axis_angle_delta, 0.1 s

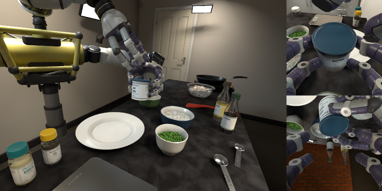R 756 305 274, 44 40 -80, -67 74 1, 107, tips 29 -67 235, 29 66 234, -29 66 234, -29 -66 234. L 761 326 151, 54 -77 -34, -82 -57 0, 75, tips 30 50 234, 29 -51 234, -29 -42 233, -29 43 233. Camera 1274 -78 337, -73 60 -33, 61 79 6

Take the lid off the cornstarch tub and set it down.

right position: 0.7 0.6 -0.2; rotation: 0.56 -0.81 -0.19 1.1; gripper: 10.8; thumb: 0.0 0.0 0.0; index: 0.0 0.0 0.0; middle: 0.0 0.0 0.0; ring: 0.0 0.0 0.0
left position: 0.0 0.0 0.0; rotation: -0.61 -0.78 -0.08 0.1; gripper: 5.9; thumb: 0.0 -2.1 -0.5; index: 0.0 3.1 -0.8; middle: 0.0 1.8 -0.4; ring: 0.0 -1.9 -0.4
